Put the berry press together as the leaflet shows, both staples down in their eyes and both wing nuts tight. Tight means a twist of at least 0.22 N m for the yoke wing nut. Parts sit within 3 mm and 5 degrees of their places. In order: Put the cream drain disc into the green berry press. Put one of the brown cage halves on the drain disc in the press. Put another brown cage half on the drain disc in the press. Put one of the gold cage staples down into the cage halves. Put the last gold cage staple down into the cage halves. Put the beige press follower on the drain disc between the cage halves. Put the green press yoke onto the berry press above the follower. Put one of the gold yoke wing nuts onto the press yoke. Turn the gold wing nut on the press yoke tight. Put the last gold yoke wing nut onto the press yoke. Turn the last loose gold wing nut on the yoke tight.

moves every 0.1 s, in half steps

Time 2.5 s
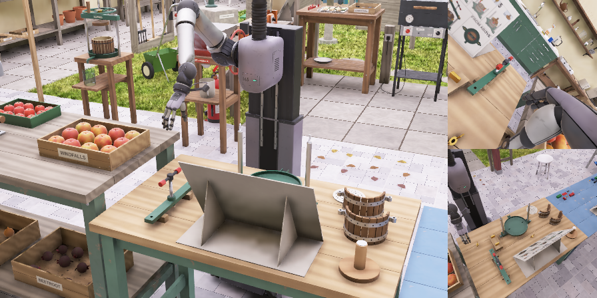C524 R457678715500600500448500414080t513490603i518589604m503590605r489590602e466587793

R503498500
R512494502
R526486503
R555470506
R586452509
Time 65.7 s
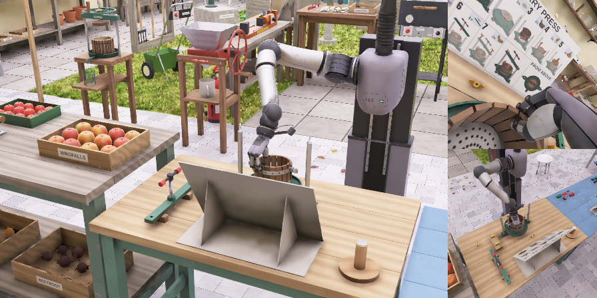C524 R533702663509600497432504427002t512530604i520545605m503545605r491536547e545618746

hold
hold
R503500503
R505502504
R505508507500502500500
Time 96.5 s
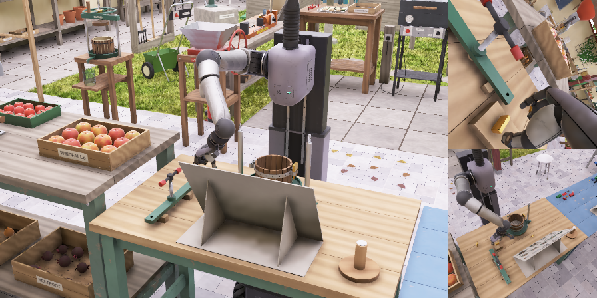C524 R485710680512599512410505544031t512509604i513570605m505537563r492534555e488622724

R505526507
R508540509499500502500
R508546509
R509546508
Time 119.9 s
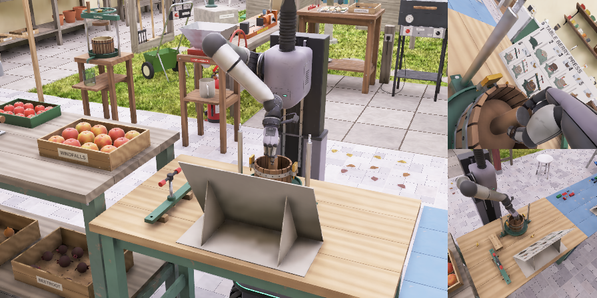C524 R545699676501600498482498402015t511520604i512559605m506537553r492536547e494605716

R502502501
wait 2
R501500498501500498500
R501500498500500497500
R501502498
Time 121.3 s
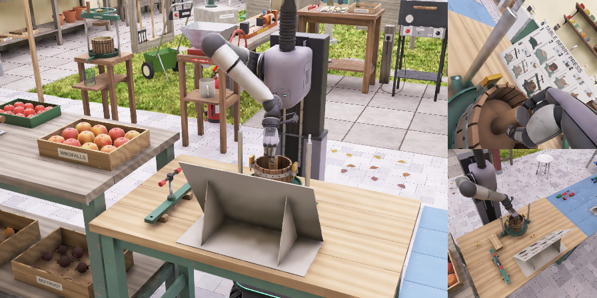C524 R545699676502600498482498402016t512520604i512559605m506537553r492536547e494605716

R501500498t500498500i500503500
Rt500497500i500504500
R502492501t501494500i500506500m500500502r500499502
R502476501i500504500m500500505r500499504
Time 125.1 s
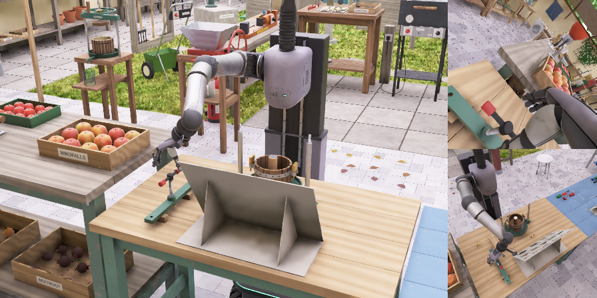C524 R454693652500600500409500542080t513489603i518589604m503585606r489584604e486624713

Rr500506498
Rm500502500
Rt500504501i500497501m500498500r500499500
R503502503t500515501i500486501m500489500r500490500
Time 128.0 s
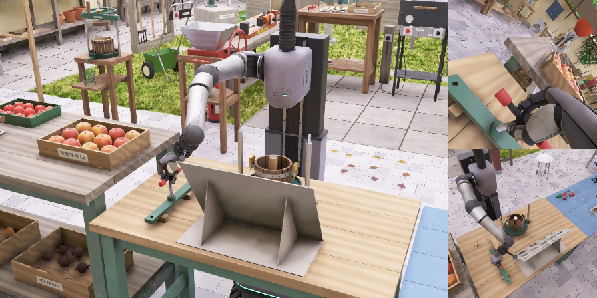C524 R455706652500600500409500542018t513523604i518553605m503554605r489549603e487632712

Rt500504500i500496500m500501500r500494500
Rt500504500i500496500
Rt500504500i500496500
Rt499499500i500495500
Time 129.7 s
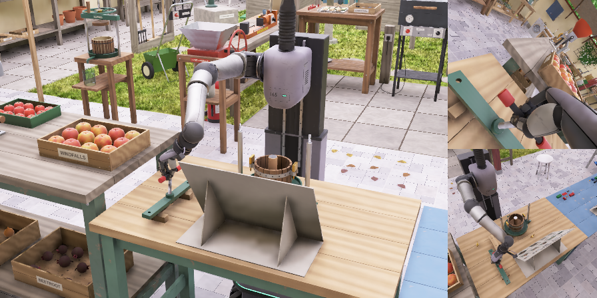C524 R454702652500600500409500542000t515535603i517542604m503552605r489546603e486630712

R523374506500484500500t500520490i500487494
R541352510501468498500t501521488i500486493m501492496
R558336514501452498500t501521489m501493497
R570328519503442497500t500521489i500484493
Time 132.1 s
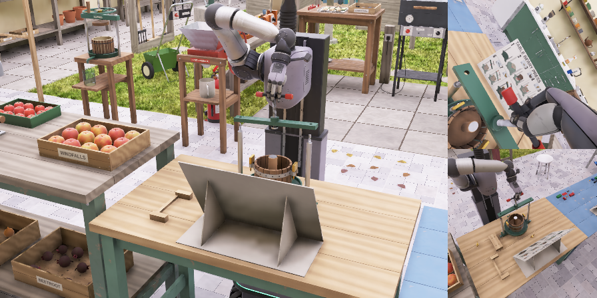C524 R547641674495599511468509406000t516536603i518543606m503550605r489544604e496583736

Rt500523488i497481490
hold
hold
hold
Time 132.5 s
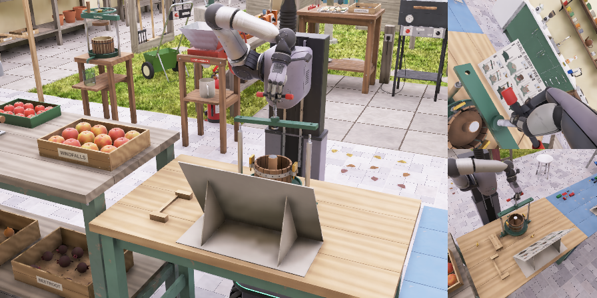C524 R547641674495599511468509406000t516536603i518542605m503550605r489544604e496583736

hold
hold
R500494503
R500496503500500503500
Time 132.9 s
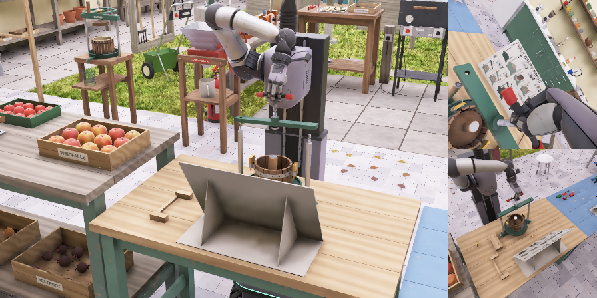C524 R547641674495599511468509406000t516535603i518542605m503550605r489544604e496583736

R501496506
R501498506500502503500i498481490
R501498506500502503500
Ri498481490
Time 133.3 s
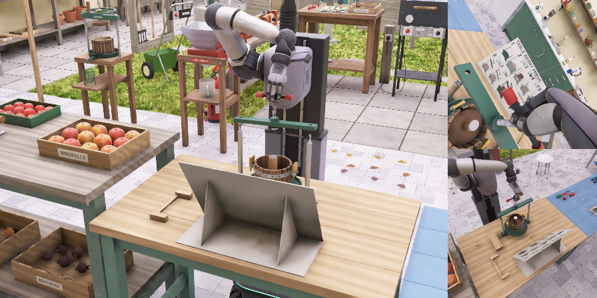C524 R547642674494599511468509406000t516536603i517542605m503550605r489544604e497583736

R502496504
R502494504502500501500
hold
hold
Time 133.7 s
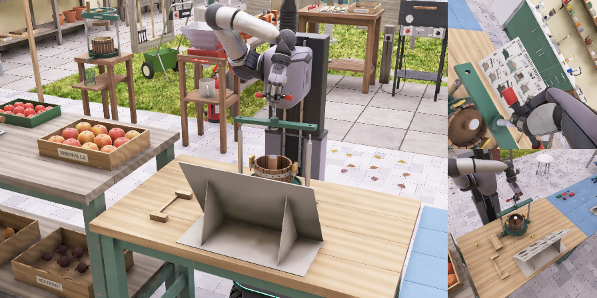C524 R547642675494599512468509406000t516536603i517542605m503550605r489544604e497583736

hold
R502494501r501496498
hold
hold
hold
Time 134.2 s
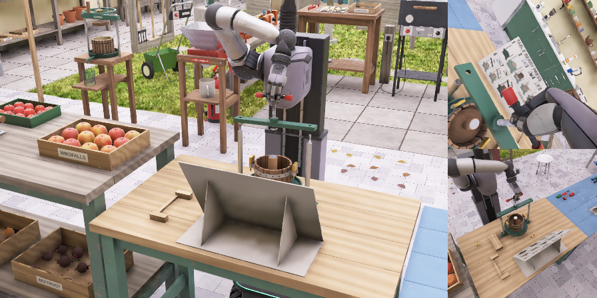C524 R547642675494599512468510406000t516536603i517542605m503550605r489544603e497583736

R503494503
hold
hold
R502494504500498503500
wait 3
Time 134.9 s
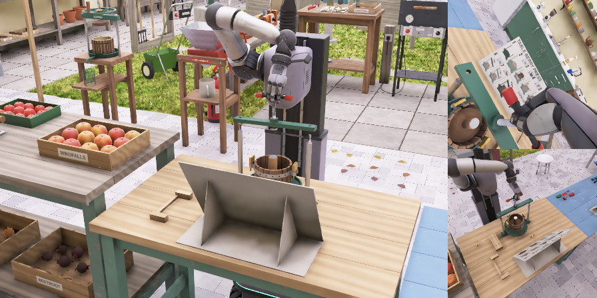C524 R547642675493599512468510406000t516536603i517542605m503550605r489544603e497583736

hold
hold
R503494503m501493497
hold
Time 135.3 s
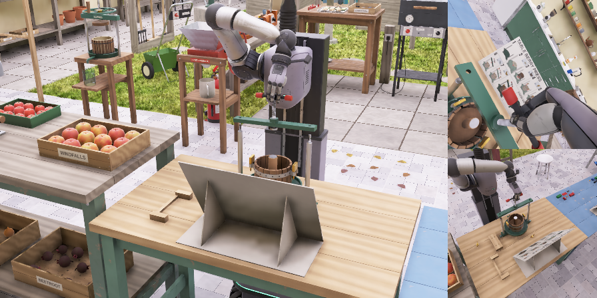C524 R547642675493599512468510406000t516536603i517542605m503550605r489544603e497583736

Ri498480490
hold
hold
Rt501524488i498479489
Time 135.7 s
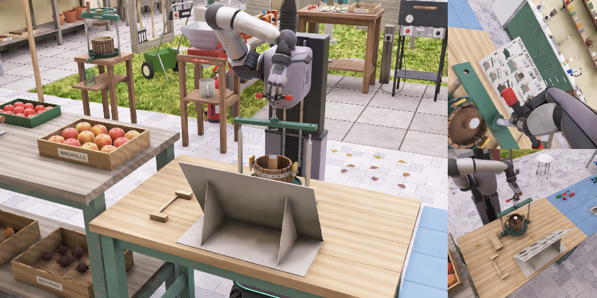C524 R547643675493599512468509406000t516535603i518542606m503550605r489544603e497583736

R503494503
R502496504
R502498504
R502500501
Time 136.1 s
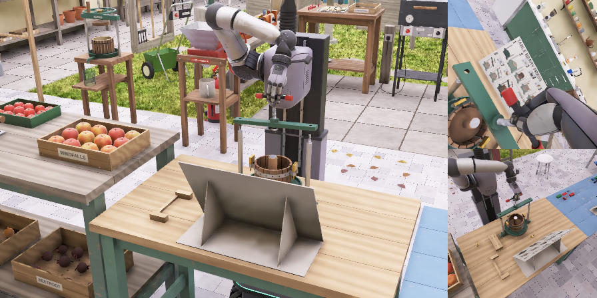C524 R547643675493599512468510406000t516535604i517542605m503550605r489544603e497583736

R502500501
hold
R502498501
hold
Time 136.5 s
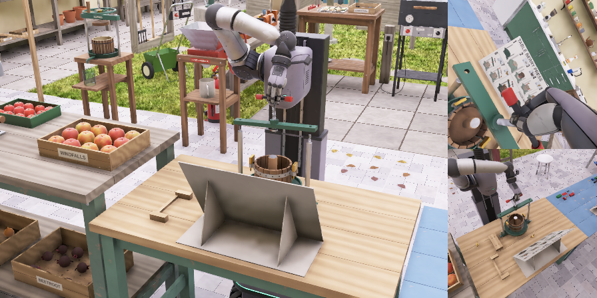C524 R547644675493599513468510406000t516535604i517542605m503550605r489544603e497583736

R503498503
R503500503
R503502503
R502502501
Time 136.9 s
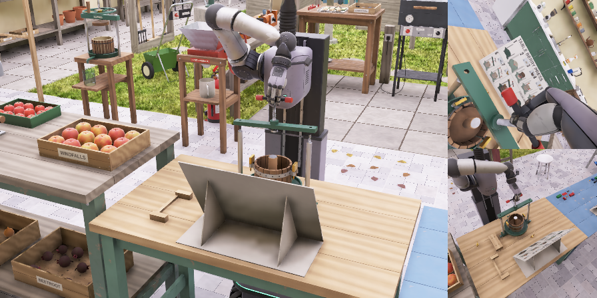C524 R547645675492599512468509406000t516535604i517542605m503550605r489544603e497583735

R502502501
R502502501
hold
hold
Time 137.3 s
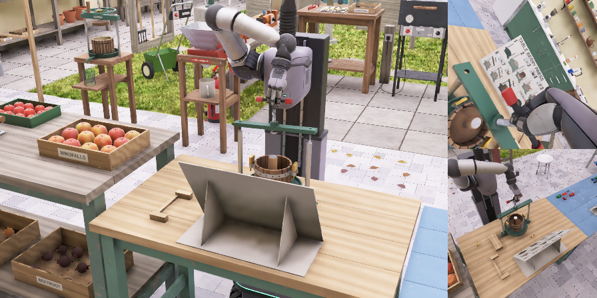C524 R547646675493599512468509406000t516535604i517542605m503550605r489544603e497583735

hold
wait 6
R502494501500502500500
hold
R502496501i498479488
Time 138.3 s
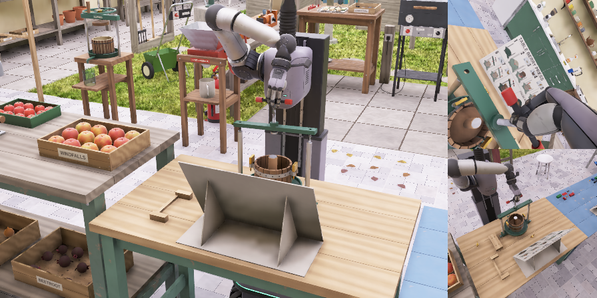C524 R547646675493599513468510406000t516535604i517542605m503550605r489544603e497583735

R503500503
R503502503
R503504503
R502504501i498479488
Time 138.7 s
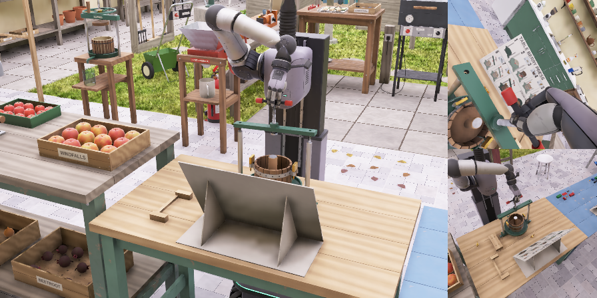C524 R547647675493599513467510406000t516535604i518542605m503550605r489544603e497583735

R502502501
hold
Ri498480489m500492496r501495498
hold
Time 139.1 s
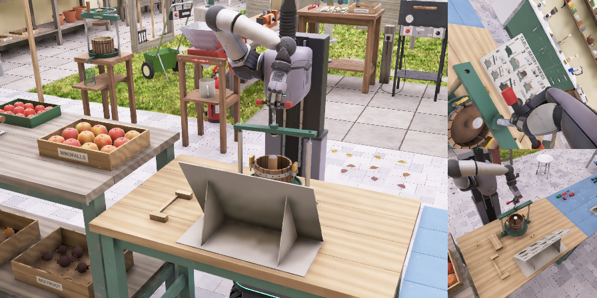C524 R547648675493599513467510406000t516535604i517541605m503550605r489544603e497584734

R503494503
hold
Ri498479488
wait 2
R502496501
R502498501
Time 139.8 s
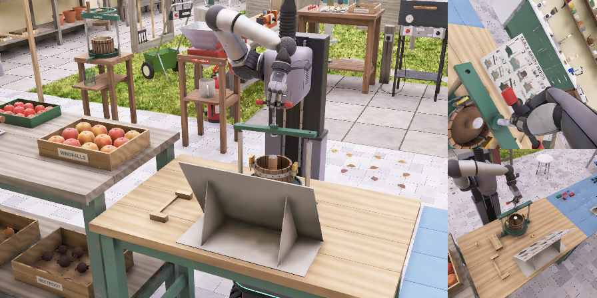C524 R547649675493599513468510406000t516535604i517541605m503550605r489543603e497584734

R502504501502500501500i498480489
R502510501503498503500
R503514500504498501500
R503516500504498501500i498479488
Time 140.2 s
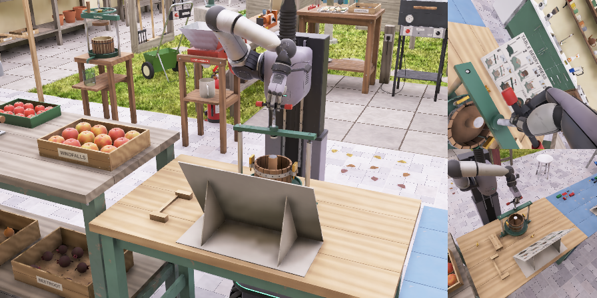C524 R547650675492599513468510406000t516535604i518542605m503550605r489543603e497584733

R503512500504500501500i498478488
R502508501
hold
R500500503m501493497
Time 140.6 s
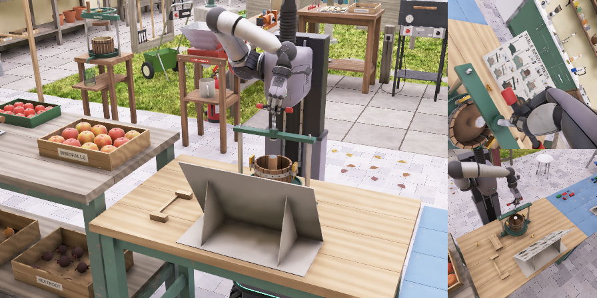C524 R547653675492598515468512406000t516535604i517542605m503549605r489543603e498585732

Rt500525487
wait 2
R499502504t500513495i499489495m500497499r501498499
Rt501500500i500499500m499500500r500499500
R500500503t500498500i501501500m500501500r500502500
R500498503t499498500i501503500m500503500r500503500
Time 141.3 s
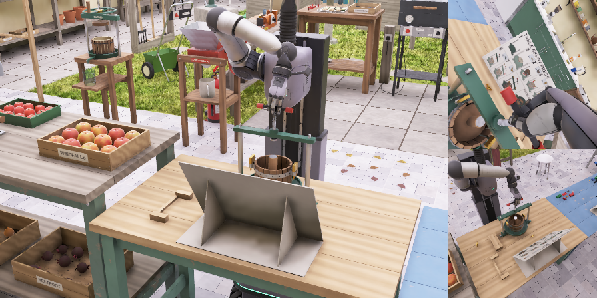C524 R547653675492598515468512406001t517533604i517544606m503550605r489544603e498585732

Rt499497500i500503500m500504500r500504500
R502494501t498492500i500513500m500508500r500512499
R502480501t496482500i500522498m500513500r501515500
R501464498t496483500i501520496m500509500r500512500
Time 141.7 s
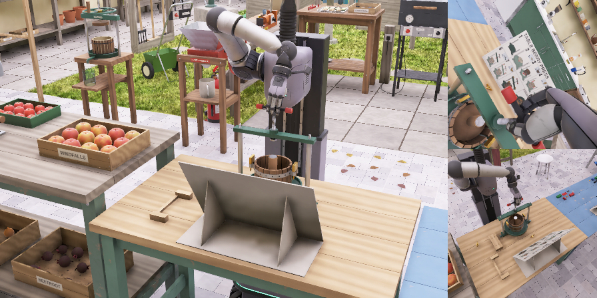C524 R547652675492598516468512406027t515521604i517559605m503561605r490558603e498585732

R497440497498500499500t497491500i501509499m500504500r500508499
R490424500496500499500t499498500
R484424507494500498500i500498501
R477436512493500496500
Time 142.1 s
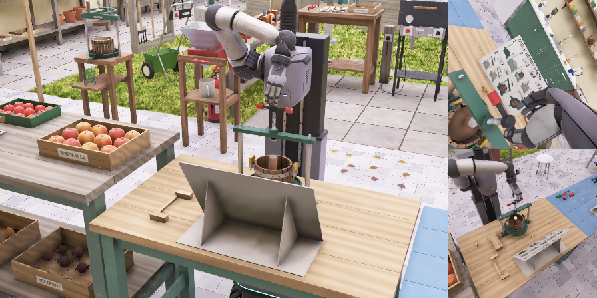C524 R546641675493599514468511406035t513515604i518563605m503563605r489563602e496583735

R481458513
hold
hold
hold
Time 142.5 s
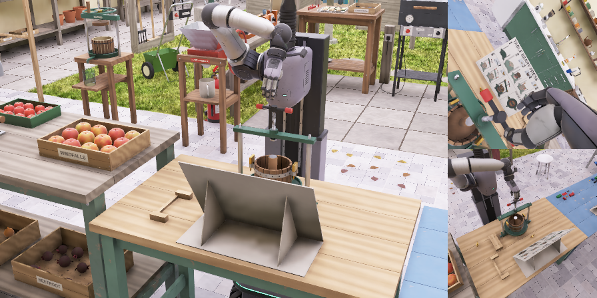C524 R544638676494599512468509406035t513516604i518563605m503563605r489563602e493583739

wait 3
R501500498
hold
hold
R501500498i500501501m500499500
Rt500494501i499507502m501491496r500495498
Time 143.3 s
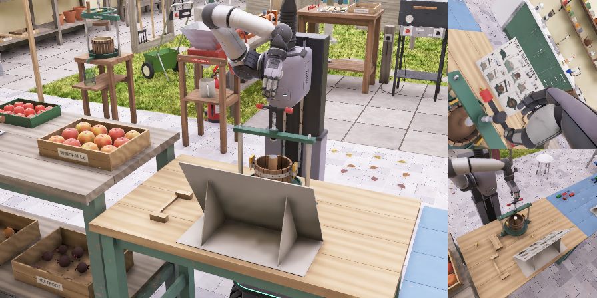C524 R544638676494599512468509406035t513516604i518563605m503563605r489563602e493583739

Rt499485501i497517501m501481483r501482489
Rt500478500i496521499m502477467r502473472
Rt500480498i496517497m502484464r502478462
Rm501494477r501491469
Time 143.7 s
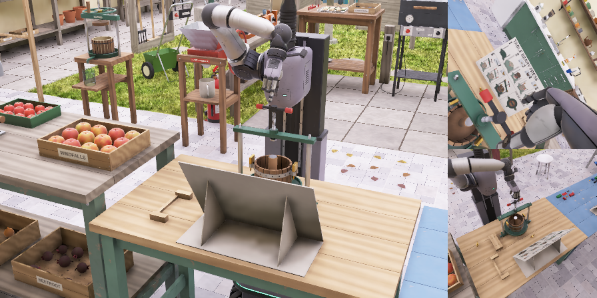C524 R544638676494599512468509406054t513494605i514585605m505537573r491535574e493583739

Rr501498483
Rm500500497r500500493
hold
B503502500
